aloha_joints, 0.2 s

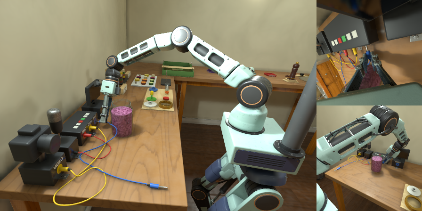R joints 27 60 27 64 7 64 -21, 662 -5 47, 3 49 -87, 13 -87 -48, 12. Torso joints 378. Base. Camera 278 697 489, 15 -89 -42, -98 -19 6
[0.464, 1.041, 0.473, 1.116, 0.115, 1.110, -0.372, 0.09, 0.378, 0.000, 0.000, 0.000]

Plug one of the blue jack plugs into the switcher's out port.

[0.458, 1.049, 0.471, 1.099, 0.114, 1.117, -0.369, 0.00, 0.377, 0.000, 0.000, 0.000]
